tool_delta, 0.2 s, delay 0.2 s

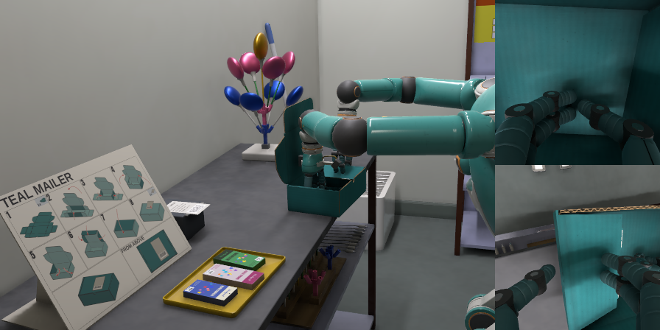R 269 518 1703, -11 97 -21, -47 -24 -85, 53, tips 0 -35 146, 12 36 147, -12 35 147. L 161 576 1582, 0 100 1, -49 1 -87, 1, tips 0 9 143, 12 -9 144, -12 -9 144. Base. Camera 593, -2 28 96, 100 6 0

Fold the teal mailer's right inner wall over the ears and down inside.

R499494529516501500475t500511498i500488498m500489499 L501502509500501500509t500505502i500497502m500496502 B500500500
